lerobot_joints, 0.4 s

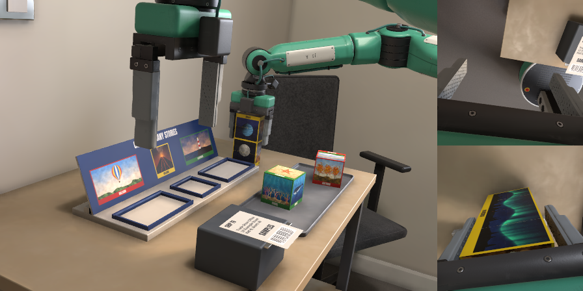R joints 99 30 -110 67 -77 79 -55, 739 -243 75, 0 0 -100, -100 1 0, 88. L joints 143 70 -127 100 109 -100 26, 512 480 282, 0 0 -100, 0 -100 0, 110. Torso joints 543. Base. Camera 260 883 401, 43 -86 -28, -88 -47 9
{"right_j1.pos": 99.2, "right_j2.pos": 29.9, "right_j3.pos": -110.4, "right_j4.pos": 67.0, "right_j5.pos": -76.6, "right_j6.pos": 78.6, "right_j7.pos": -54.7, "right_grip.pos": 80, "left_j1.pos": 143.0, "left_j2.pos": 69.7, "left_j3.pos": -127.3, "left_j4.pos": 99.5, "left_j5.pos": 108.5, "left_j6.pos": -100.4, "left_j7.pos": 25.8, "left_grip.pos": 100, "t1.pos": 543.4, "forward.pos": 0.0, "left.pos": 0.0, "turn_left.pos": 0.0}

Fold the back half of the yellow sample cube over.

{"right_j1.pos": 101.3, "right_j2.pos": 25.7, "right_j3.pos": -114.1, "right_j4.pos": 66.7, "right_j5.pos": -81.0, "right_j6.pos": 82.8, "right_j7.pos": -50.9, "right_grip.pos": 80, "left_j1.pos": 143.0, "left_j2.pos": 69.7, "left_j3.pos": -127.4, "left_j4.pos": 99.5, "left_j5.pos": 108.5, "left_j6.pos": -100.4, "left_j7.pos": 25.8, "left_grip.pos": 100, "t1.pos": 543.5, "forward.pos": 0.0, "left.pos": 0.2, "turn_left.pos": 0.0}
